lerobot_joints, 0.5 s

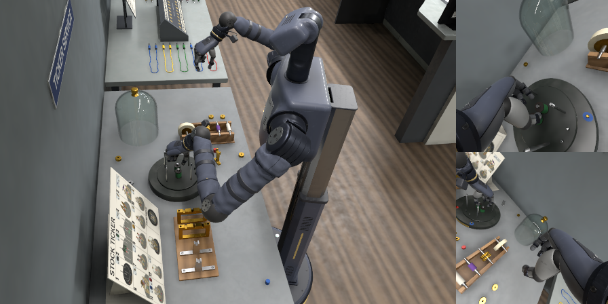R joints -32 66 51 124 90 -78 -13, 381 -411 333, 1 0 -100, 87 50 1, 23, tips 15 21 124, 15 73 125, 7 44 74, -10 40 66, -21 39 59. L joints 35 13 -72 104 6 -82 61, 445 -60 98, 0 -2 -100, -97 26 0, 21, tips 15 -22 124, 15 -72 125, 7 -44 74, -10 -41 64, -21 -39 59. Torso joints 830. Base. Camera 251 1100 1311, -1 -72 -70, -99 -7 8
{"right_j1.pos": -32.0, "right_j2.pos": 66.2, "right_j3.pos": 50.7, "right_j4.pos": 123.6, "right_j5.pos": 89.9, "right_j6.pos": -77.8, "right_j7.pos": -13.4, "right_grip.pos": 24, "right_thumb_x.pos": 15.0, "right_thumb_y.pos": 20.6, "right_thumb_z.pos": 124.2, "right_index_x.pos": 15.1, "right_index_y.pos": 73.1, "right_index_z.pos": 124.9, "right_middle_x.pos": 6.6, "right_middle_y.pos": 43.9, "right_middle_z.pos": 73.8, "right_ring_x.pos": -10.0, "right_ring_y.pos": 40.0, "right_ring_z.pos": 66.0, "right_little_x.pos": -21.3, "right_little_y.pos": 38.8, "right_little_z.pos": 59.5, "left_j1.pos": 35.3, "left_j2.pos": 13.1, "left_j3.pos": -71.9, "left_j4.pos": 103.7, "left_j5.pos": 6.2, "left_j6.pos": -81.7, "left_j7.pos": 60.8, "left_grip.pos": 22, "left_thumb_x.pos": 15.1, "left_thumb_y.pos": -21.7, "left_thumb_z.pos": 124.1, "left_index_x.pos": 15.2, "left_index_y.pos": -71.6, "left_index_z.pos": 125.3, "left_middle_x.pos": 6.5, "left_middle_y.pos": -43.6, "left_middle_z.pos": 73.7, "left_ring_x.pos": -9.7, "left_ring_y.pos": -41.0, "left_ring_z.pos": 63.9, "left_little_x.pos": -21.3, "left_little_y.pos": -38.7, "left_little_z.pos": 58.8, "t1.pos": 830.2, "forward.pos": 0.0, "left.pos": 0.0, "turn_left.pos": 0.0}

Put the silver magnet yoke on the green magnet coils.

{"right_j1.pos": -32.1, "right_j2.pos": 66.2, "right_j3.pos": 50.7, "right_j4.pos": 123.6, "right_j5.pos": 89.9, "right_j6.pos": -77.7, "right_j7.pos": -13.4, "right_grip.pos": 24, "right_thumb_x.pos": 15.2, "right_thumb_y.pos": 20.7, "right_thumb_z.pos": 124.2, "right_index_x.pos": 15.1, "right_index_y.pos": 72.2, "right_index_z.pos": 124.9, "right_middle_x.pos": 6.6, "right_middle_y.pos": 43.7, "right_middle_z.pos": 73.5, "right_ring_x.pos": -10.1, "right_ring_y.pos": 40.3, "right_ring_z.pos": 65.4, "right_little_x.pos": -21.0, "right_little_y.pos": 38.8, "right_little_z.pos": 59.5, "left_j1.pos": 39.2, "left_j2.pos": 12.3, "left_j3.pos": -69.4, "left_j4.pos": 109.6, "left_j5.pos": 10.6, "left_j6.pos": -89.9, "left_j7.pos": 59.6, "left_grip.pos": 22, "left_thumb_x.pos": 14.9, "left_thumb_y.pos": -21.9, "left_thumb_z.pos": 124.0, "left_index_x.pos": 15.1, "left_index_y.pos": -70.8, "left_index_z.pos": 125.3, "left_middle_x.pos": 6.5, "left_middle_y.pos": -43.7, "left_middle_z.pos": 74.0, "left_ring_x.pos": -9.7, "left_ring_y.pos": -39.9, "left_ring_z.pos": 65.8, "left_little_x.pos": -21.1, "left_little_y.pos": -38.6, "left_little_z.pos": 58.9, "t1.pos": 830.5, "forward.pos": 0.0, "left.pos": 0.0, "turn_left.pos": 0.0}
